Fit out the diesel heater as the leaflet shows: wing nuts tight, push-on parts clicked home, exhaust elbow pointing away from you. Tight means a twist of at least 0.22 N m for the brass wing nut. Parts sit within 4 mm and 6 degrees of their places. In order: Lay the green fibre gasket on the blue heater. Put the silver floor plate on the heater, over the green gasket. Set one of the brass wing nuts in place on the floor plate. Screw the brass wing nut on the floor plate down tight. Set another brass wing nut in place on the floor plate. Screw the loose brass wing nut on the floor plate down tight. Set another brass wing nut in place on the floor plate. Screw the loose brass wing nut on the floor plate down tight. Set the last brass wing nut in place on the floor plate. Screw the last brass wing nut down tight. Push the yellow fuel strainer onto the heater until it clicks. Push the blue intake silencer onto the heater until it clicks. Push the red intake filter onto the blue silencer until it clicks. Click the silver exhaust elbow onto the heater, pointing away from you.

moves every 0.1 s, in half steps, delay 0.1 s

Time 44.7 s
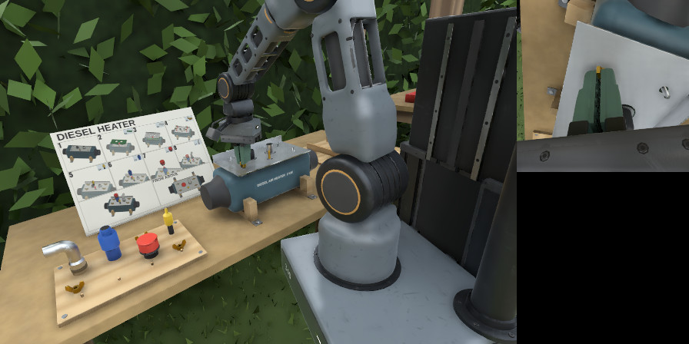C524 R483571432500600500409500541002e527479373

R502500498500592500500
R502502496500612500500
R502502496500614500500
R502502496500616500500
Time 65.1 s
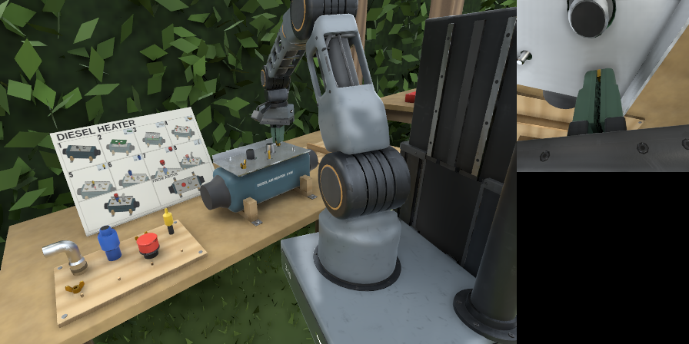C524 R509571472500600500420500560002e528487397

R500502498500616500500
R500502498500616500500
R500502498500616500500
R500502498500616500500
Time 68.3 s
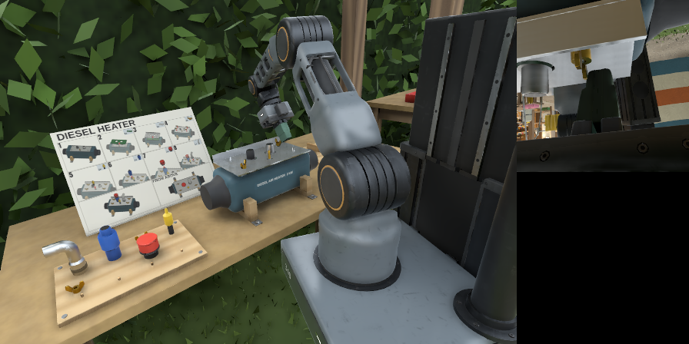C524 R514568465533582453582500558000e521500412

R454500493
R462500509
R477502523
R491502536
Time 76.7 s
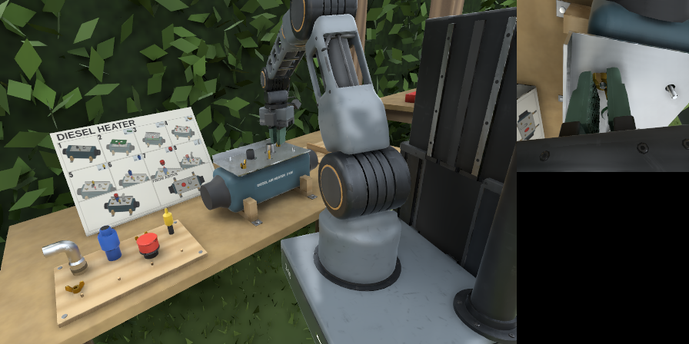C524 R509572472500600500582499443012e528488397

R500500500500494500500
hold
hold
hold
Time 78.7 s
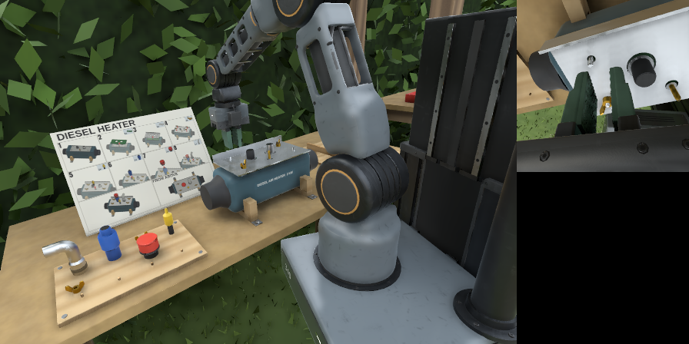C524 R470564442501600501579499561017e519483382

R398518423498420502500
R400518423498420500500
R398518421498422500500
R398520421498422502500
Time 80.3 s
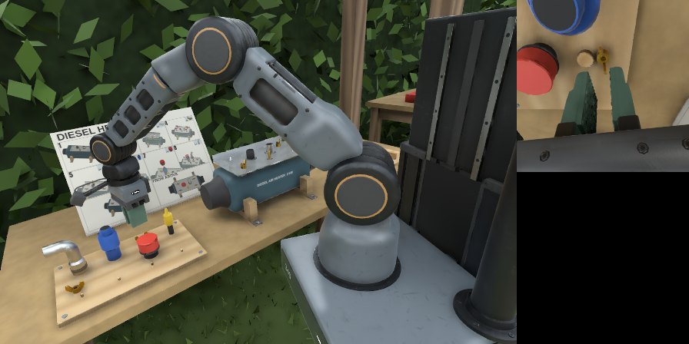C524 R416594400501600500428500569017e484501377

hold
R500508502
R500516502500498500500
R500528500
R500536500500498502500
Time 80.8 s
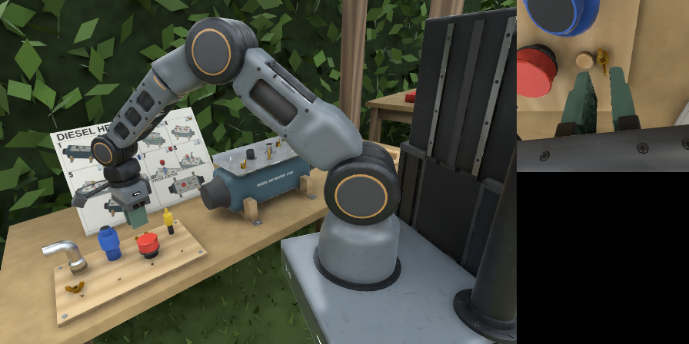C524 R416596401501600500427500569017e483502378

R500540500
R500536500
R500524500
R500512500
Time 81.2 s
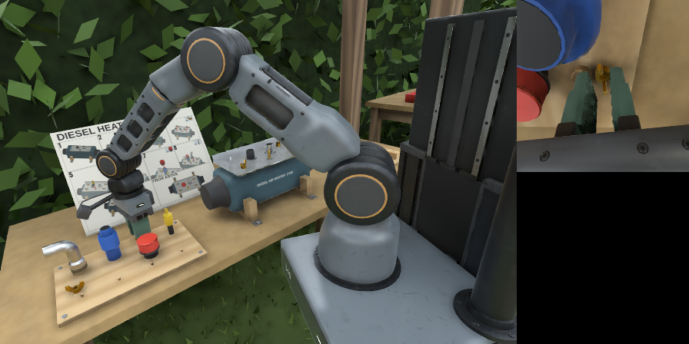C524 R416604401500600500427500568017e481505379

R500504500
hold
R500500500500500500483
hold
hold
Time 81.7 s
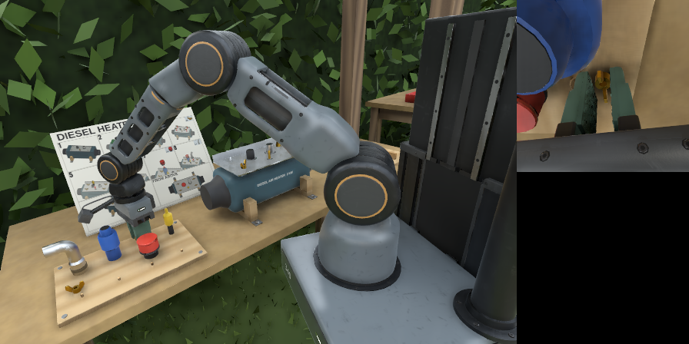C524 R416605401500600500427500568017e481505379

hold
hold
hold
hold
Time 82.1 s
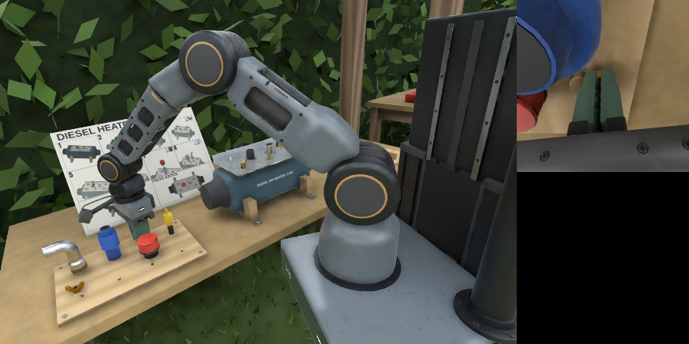C524 R416605401500600500427500568002e481505379

hold
R500490500
R500476500
R506454504500498500500
R514434508500496500500
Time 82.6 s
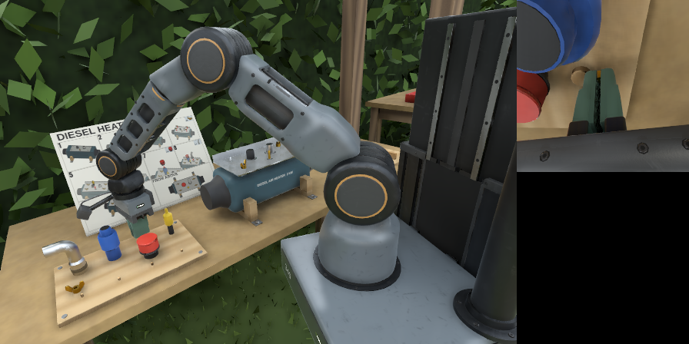C524 R416600401500600500427500568002e483503378

R533416519500494500500
R553410530500492498500
R575416542498490498500
R592428549498490500500
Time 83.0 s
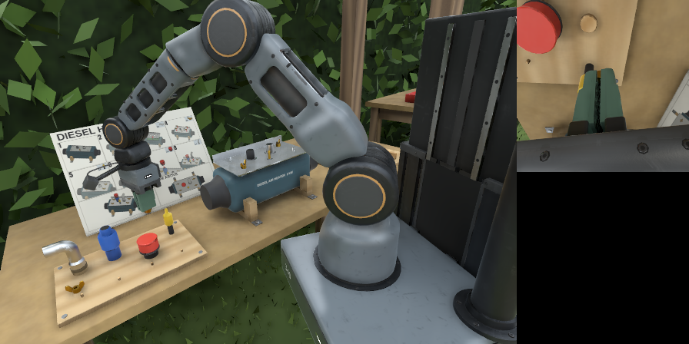C524 R427582407500600500423500564002e495492378

R602442557500492500500
R608452561500492498500
R610460561500492498500
R612464561500490498500
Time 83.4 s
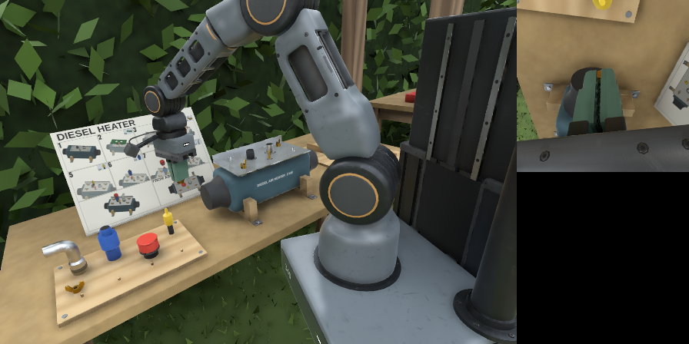C524 R449571419499600499419500559002e512484377

R612466563502490498500
R612466563502490498500
R612466563500492498500
R612466563500492500500
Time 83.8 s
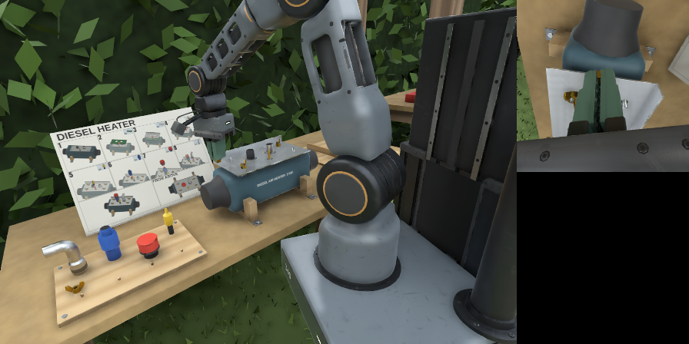C524 R472564431500600500415500553002e524480374

R612468563500492500500
R614466563500490498500
R612468565502490498500
R612476565502492498500
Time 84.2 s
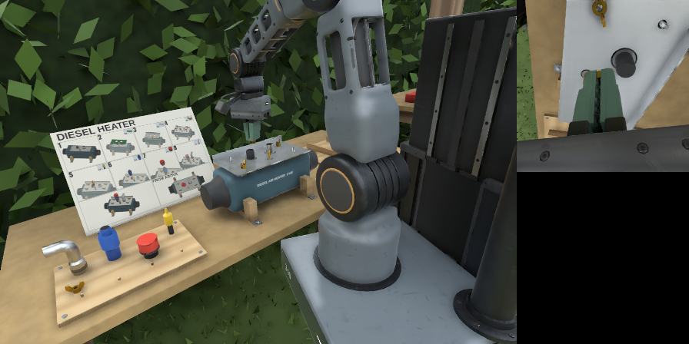C524 R496556444499600500412500548002e531479373

R606492559500492498500
R596510555500492498500
R573532542500492498500
R549544529
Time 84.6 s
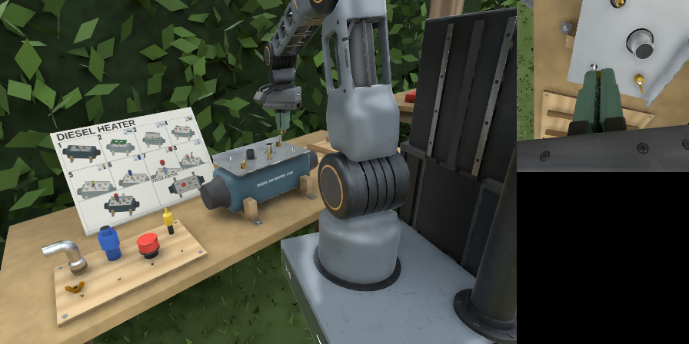C524 R516558455500600499410500543002e533480378

R526542515500496500500
R510528508
R502514502
hold
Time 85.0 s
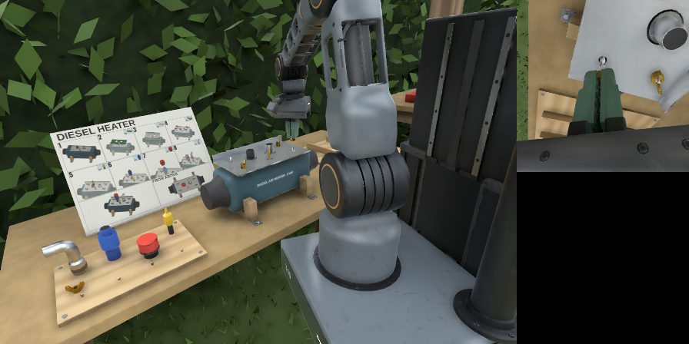C524 R519564457500600499409500541002e533481381

hold
R500500500
hold
R500504500
R500510500
R500512500
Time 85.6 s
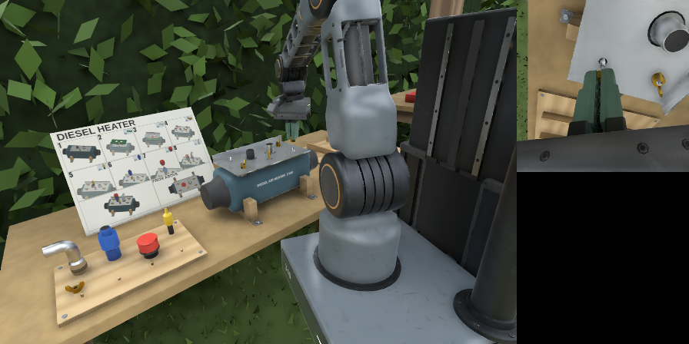C524 R519565457500600499409500541002e533481382

R500512500
R500510500
R500512500
R500512500
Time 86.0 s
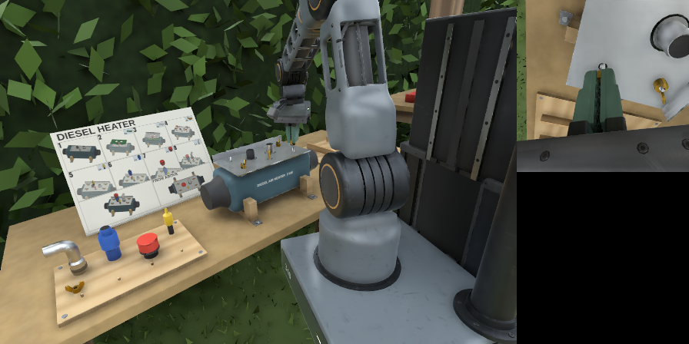C524 R519568457500600499409500541002e533481383

R500512498502500500500
R500510498
R500510500
R500512500
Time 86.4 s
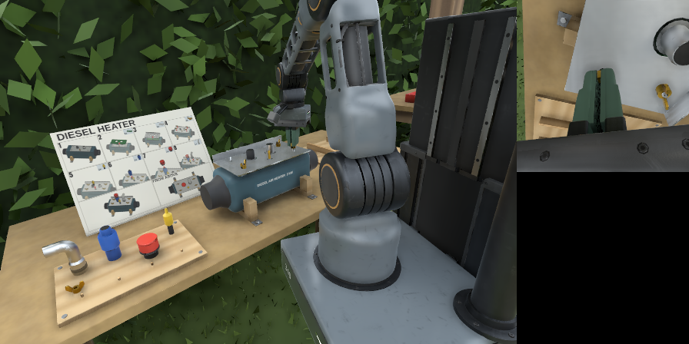C524 R519570457500600500409500541002e533481383

R500508500
hold
hold
R500500498498546500500
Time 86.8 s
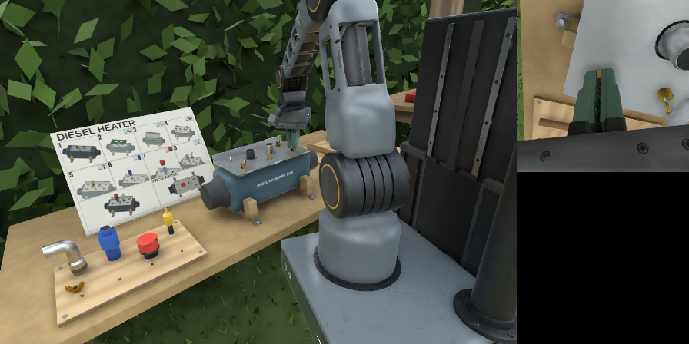C524 R519571457500600500409500541002e533481384

R502500498498594500500
R502500498500614500500
R500500498498614500500
R500500498498616500500
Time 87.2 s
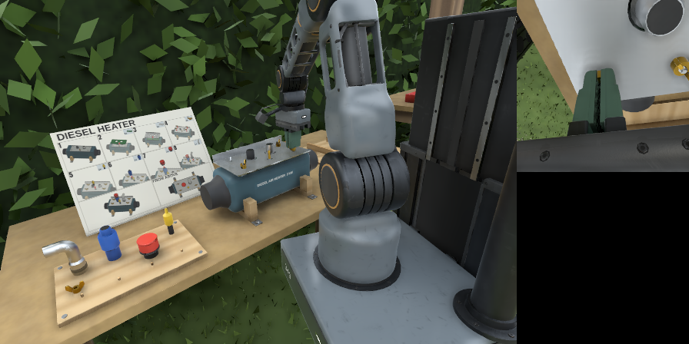C524 R519571457500600500460500592002e533481384

R500500498498616500500
R500500498500616500500
R500500498500616500510
R500500498500614500506
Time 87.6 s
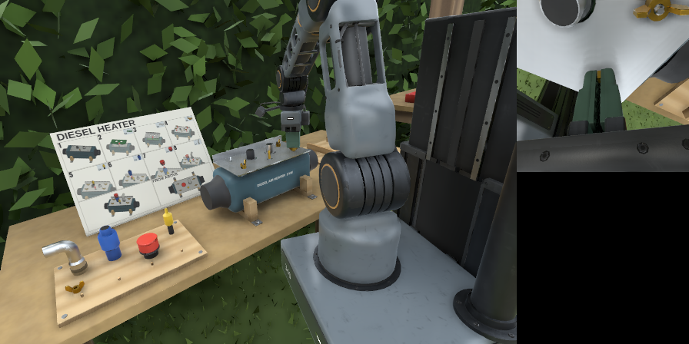C524 R519571457500600500542500591002e533481383

R500500498498606500508
R500500498498568500500
R500498500498528498500
R500492500488506490500
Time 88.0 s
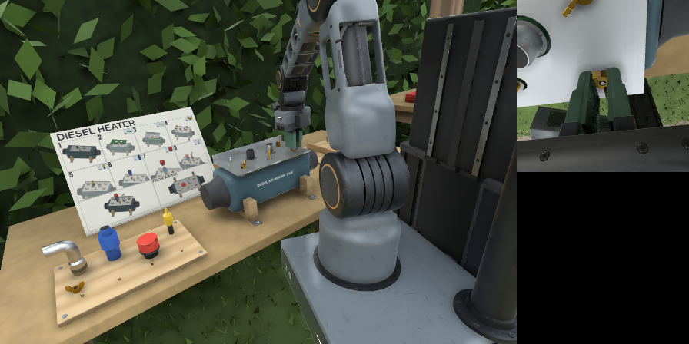C524 R519571456501600499582500558011e533481384

R498482502473500481500
R498478504463498475500
R502480504459498471490
R514484506459500471500
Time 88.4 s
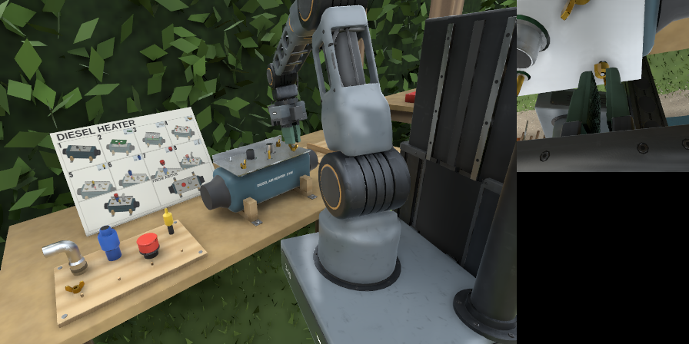C524 R519567457517596476581500558010e529486394

R524490511461500471500
R526494513467500477500
R520498509475500483500
R512500504488500490500
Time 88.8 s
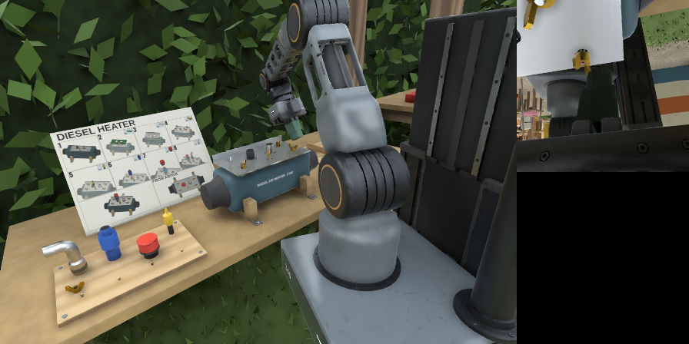C524 R524565459532583454582500558000e526493405

R504500502
hold
hold
R508512488
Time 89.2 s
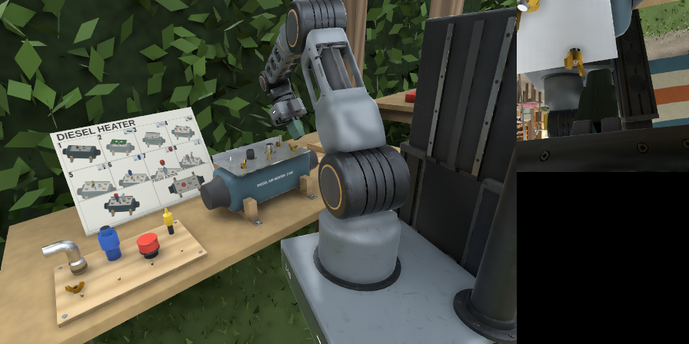C524 R524565459533582453582500558000e526494406

R513520476
R511514464
R501504458
R485500464
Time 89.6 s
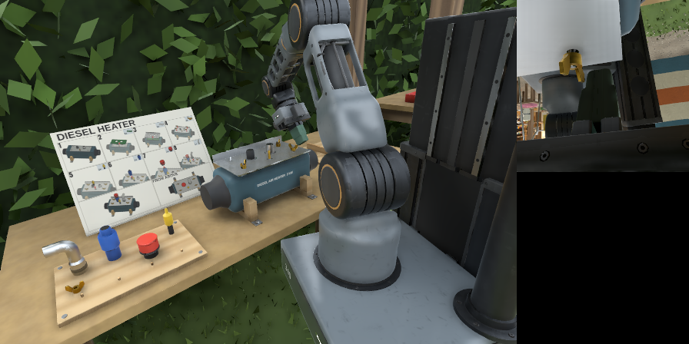C524 R526568453533582453582500558000e527491402

R471500475
R460500485
R456500493
R464500509
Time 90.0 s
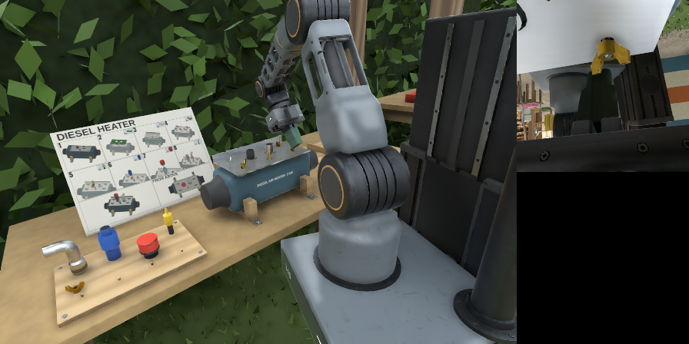C524 R519568449533582453582500558000e525490400

R477502523
R489502536
R499502542
R515502536
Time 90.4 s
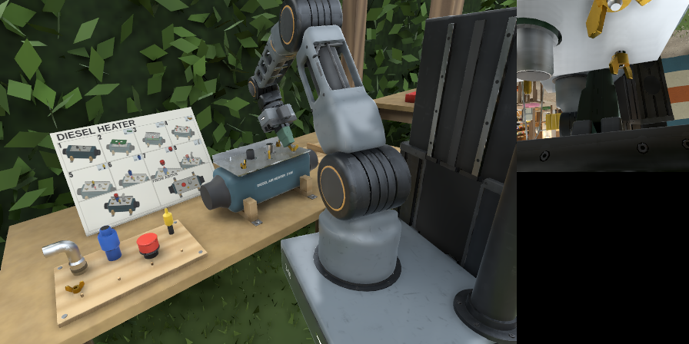C524 R516568455533582453582500558000e523494405

R527500525
R539500517
R544502511
R538502495
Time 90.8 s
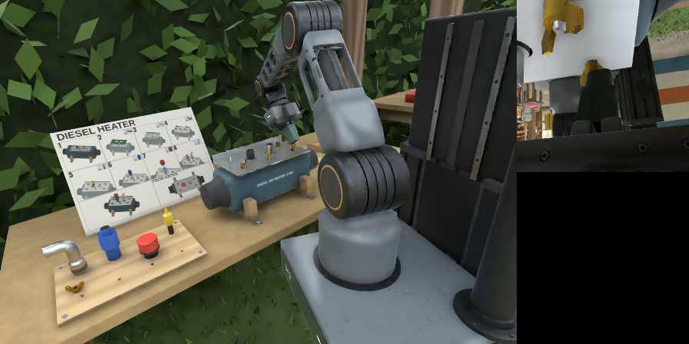C524 R523568459533582453582500558000e525495407

R525502481
R513502464
R505502454
R489502458
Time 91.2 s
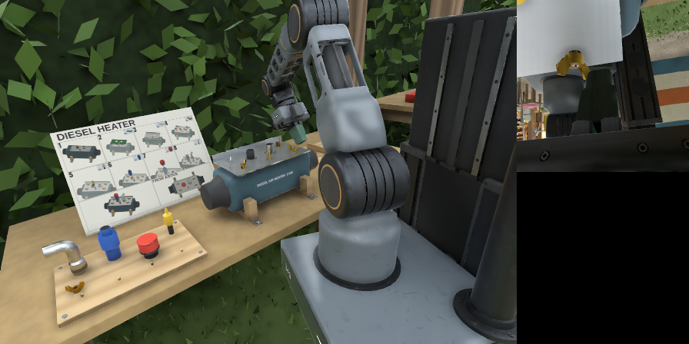C524 R526568453533582453582500558000e527491402

R473500473
R460500485
R456500493
R462502509
